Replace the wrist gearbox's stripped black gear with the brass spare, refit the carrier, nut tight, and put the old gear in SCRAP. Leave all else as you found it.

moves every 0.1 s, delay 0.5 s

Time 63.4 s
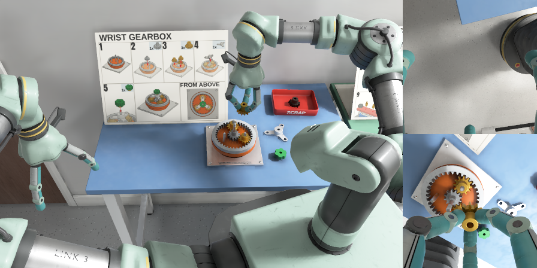C547 R522663427500600501597500524016t500484646i514508647m486509647e591603412 L411657362500600500595500532142t500582647i571459647m429459647e417593291

R497521495e494517506
R500516498e497516506
R501508499500499501500e498511504
hold
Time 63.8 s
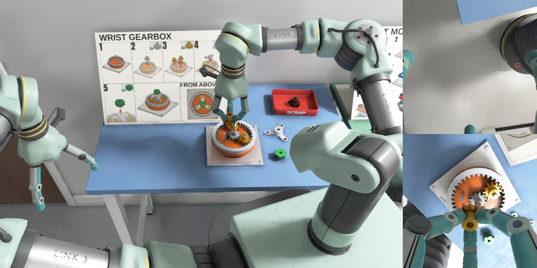C547 R512666419500600501587499548016t500484646i514508647m486509647e583604412 L411657362500600500595500532142t500582647i571459647m429459647e417593291

hold
hold
hold
hold
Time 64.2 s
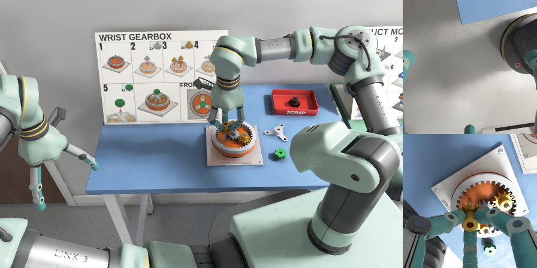C547 R511672418500600501585500552016t500484646i514508647m486509647e582609414 L411657362500600500595500532142t500582647i571459647m429459647e417593291

R502499500
hold
R502498500m511493494
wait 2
R501499500
R500500500500501500500
R499502500
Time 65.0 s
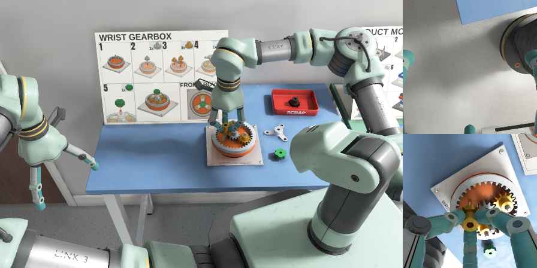C547 R511673418499600501585500553016t500484646i514508647m486508646e582609414 L411657362500600500595500532142t500582647i571459647m429459647e417593291

R500503500
R500505499
R501505499
R501506499
R502506499
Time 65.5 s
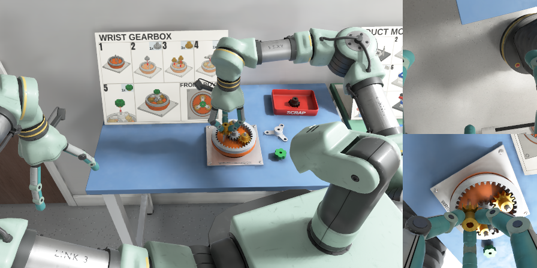C547 R511673419499600501585500552016t500484646i514508647m486508646e582609414 L411657362500600500595500532142t500582647i571459647m429459647e417593291

R502506499
R502506499
R501506500
R501506500
